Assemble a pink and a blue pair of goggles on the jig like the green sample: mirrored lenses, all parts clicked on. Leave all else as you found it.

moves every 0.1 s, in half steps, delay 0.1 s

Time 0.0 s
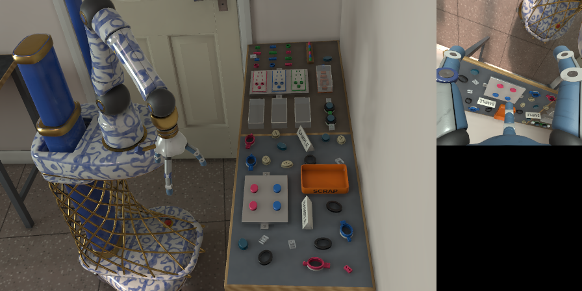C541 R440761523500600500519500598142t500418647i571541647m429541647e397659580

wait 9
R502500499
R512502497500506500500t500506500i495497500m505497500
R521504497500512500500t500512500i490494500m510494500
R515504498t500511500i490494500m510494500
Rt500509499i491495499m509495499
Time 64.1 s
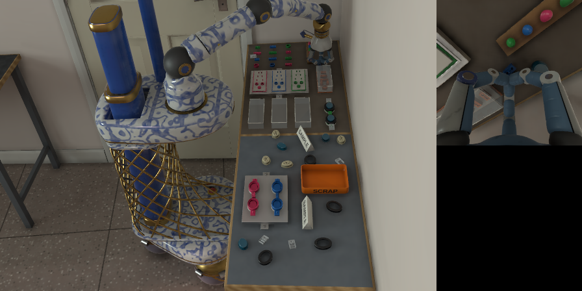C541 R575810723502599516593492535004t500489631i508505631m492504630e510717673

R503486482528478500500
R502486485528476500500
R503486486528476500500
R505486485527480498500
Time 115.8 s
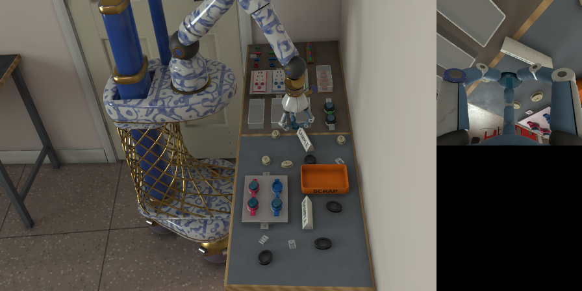C541 R535801607500600500509500400030t500477632i520510633m480511632e493679646

R464500401500524500500
R462500402498524501500
R463500399498524501500
R463500399499524498500
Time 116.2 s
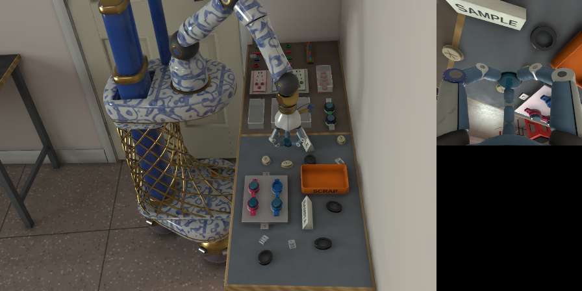C541 R525801583500600501489501401030t500477632i520510633m480511632e491684633

R463500399499524498500
R461500400498522501500
R462500402498522501500
R467502410499524498500
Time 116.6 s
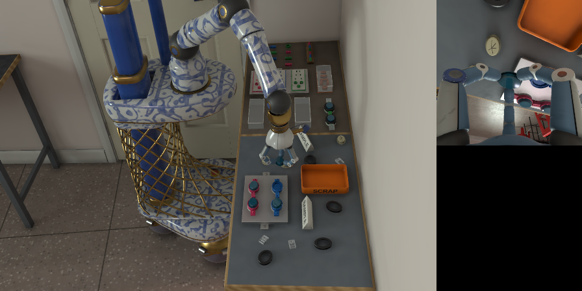C541 R517801560500600501471501404030t500477632i520510633m480511632e489691621

R472502421499524498500
R479504442498518501500
R486506462498514501500
R494502483
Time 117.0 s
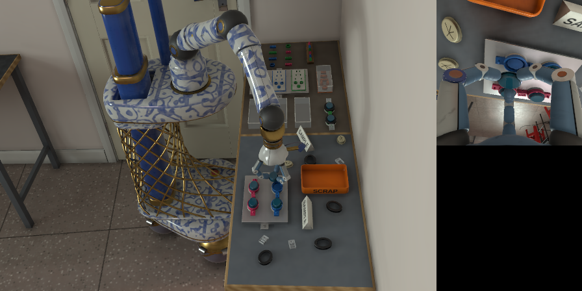C541 R512802547500600501458500409030t500477632i520510633m480511632e488698613

R497500495
hold
hold
R505506501499498498500
R512514500501498497500
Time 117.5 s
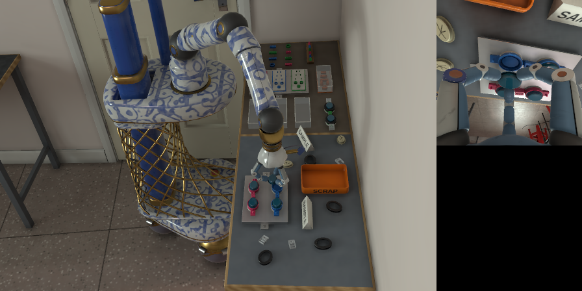C541 R511802546500600500457500410030t500477632i520510633m480511632e488699613

R513520499501498497500
R513520499501496497500
R509520499
R506518499
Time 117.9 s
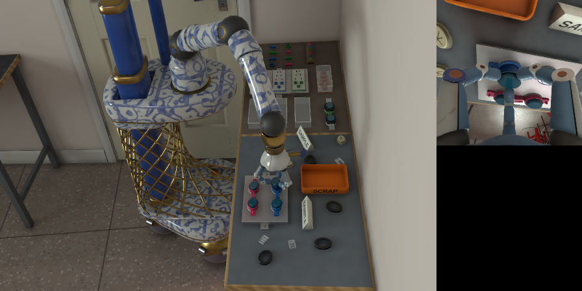C541 R514807546502600501459502409030t500477632i520510633m480511632e489702611

R503514501i490497494m508496496
R500510500
R500506500
R500506500
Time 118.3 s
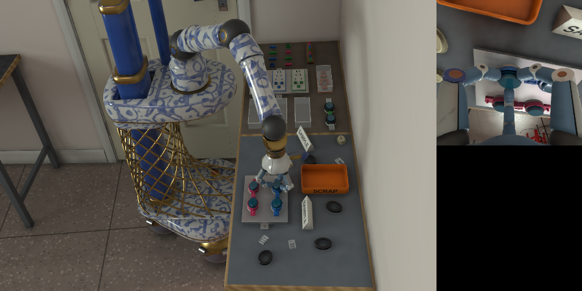C541 R515810546502600501459501409030t500477632i519511633m479511632e489704610

hold
R500502500t500503499i493498497m506497497
Rt500501499i498499499m502499499
Rt500499500i501500500m500501500
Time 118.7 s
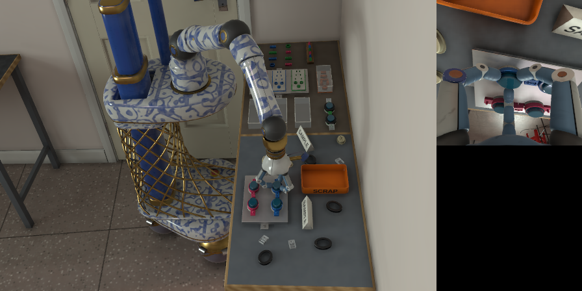C541 R515810546502600501459501409030t500477633i519510633m479511632e489704610

Ri501501500m499501500
Rt500498500i502502500m498502500
Rt500497500i503502501m497502501
R500502500t500497500m497502501
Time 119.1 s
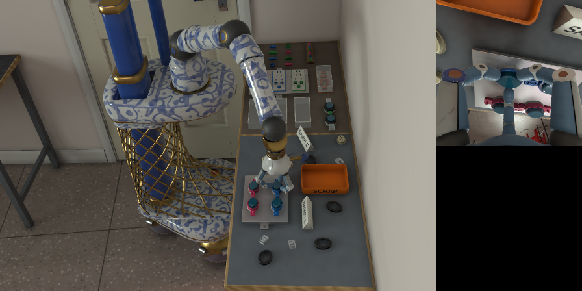C541 R515810546502600501459501409032t500475632i520511632m479512632e489704610

Ri503502501m497502501
Ri503502501m497502501
Rm497502501
Ri501500500m497502502
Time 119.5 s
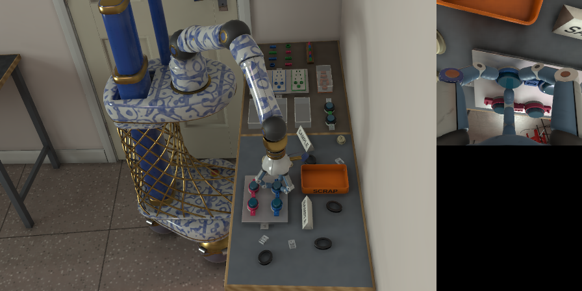C541 R515810546502600501459501409036t500473632i522513633m478512631e489704610

Rm499501501
Rt500501500m501499500
R500498500
R500490500
R500482500t500497500i502502500m498501500
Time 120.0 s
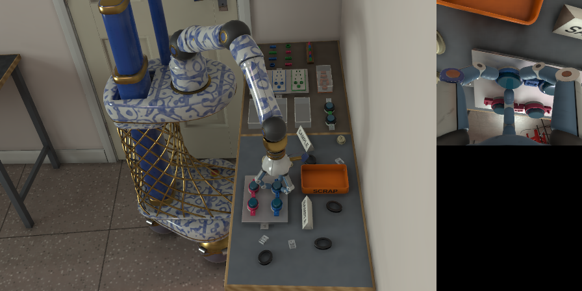C541 R515810546502600501459501409038t500474632i523513633m476513633e489704610

R495476496500508500500t500493501i505504501m495503501
R488476491500516500500
R483482487500524500500
R480488482501530502500
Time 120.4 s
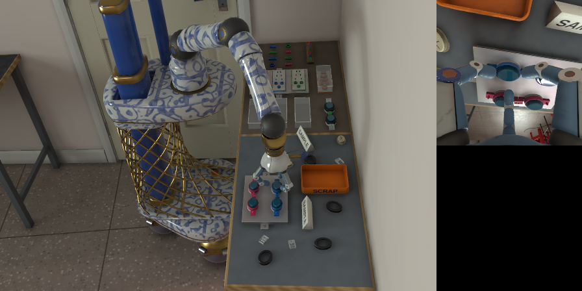C541 R513805545502600500452501412048t500467633i527516634m472515633e488701611

R478494478499532503500
R476498479499534503500m500501500
R476500479499534503500
R476500479498532501500
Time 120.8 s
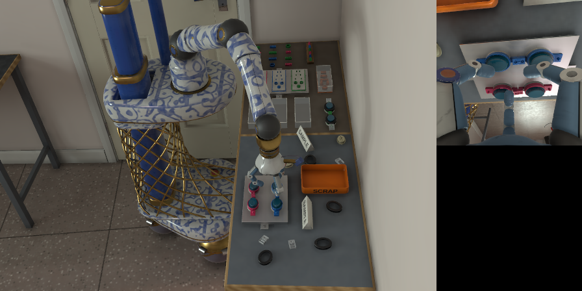C541 R508804540501600500431501427050t500467633i528516634m471516634e488703609

R478500478500528500500
R483500482500520500500
R489500490501510502500
hold
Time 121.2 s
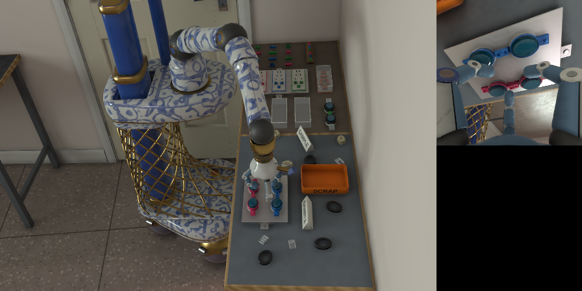C541 R504804536501600500420500440050t500467633i528516634m472517634e487705607

hold
hold
B500498500
B500492500
R500500500 B500482500
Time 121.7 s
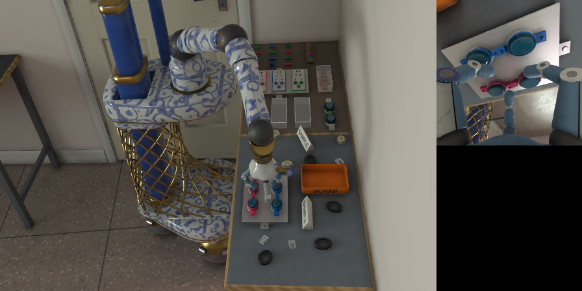C541 R504804536500600500419500441050t500467633i528516634m472517634e487706607

B500473500
B500466500
B500461500
B500456500
